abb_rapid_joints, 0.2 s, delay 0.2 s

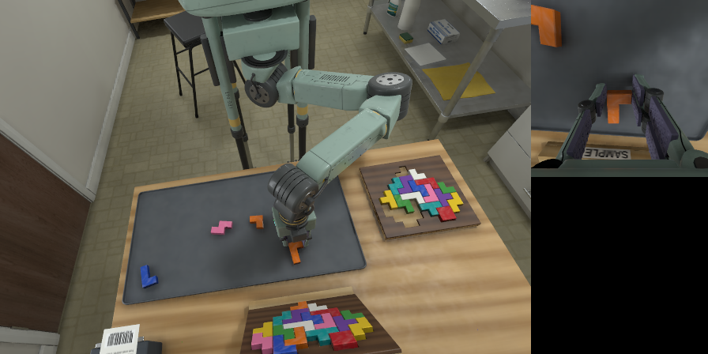R joints -54 102 79 108 75 96 120, 688 -11 30, 0 0 -100, -7 100 0, 35. Torso joints 588. Base. Camera 942 -56 704, -56 0 -83, 14 98 -10
MoveAbsJ [-54.3,102.1,79.4,108.1,75.1,96.2,120.3], vmax, fine, tool0;
g_MoveTo 34.6;
Set_torso [588.3];
Set_base [0.0,0.0,0.0];

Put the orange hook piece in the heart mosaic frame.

MoveAbsJ [-54.3,102.5,78.9,107.8,74.6,96.6,120.4], vmax, fine, tool0;
g_MoveTo 26.2;
Set_base [-0.1,0.1,0.0];
